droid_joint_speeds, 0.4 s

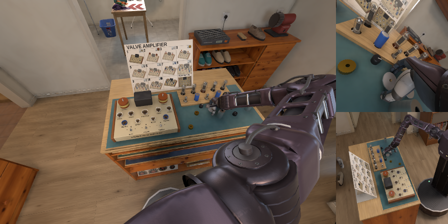R joints 51 90 -97 95 24 -31 98, 352 -530 21, 0 -1 -100, 77 -64 1, 56, tips 13 5 104, 20 74 105, 5 73 105, -8 34 55, -18 33 50. Torso joints 760. Base. Head -35 53. Camera 110 -45 614, 50 -34 -79, -57 -82 0

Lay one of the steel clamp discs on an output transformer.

[0.01, 0.04, 0.02, 0.06, 0.03, -0.03, -0.04, 0.30, -0.003, 0.001, 0.000, 0.000, 0.000, 0.000, 0.000, 0.001, -0.002, 0.000, 0.000, 0.000, 0.000, 0.000, 0.000, 0.000, 0.000, 0.000, 0.000, 0.00, 0.00]
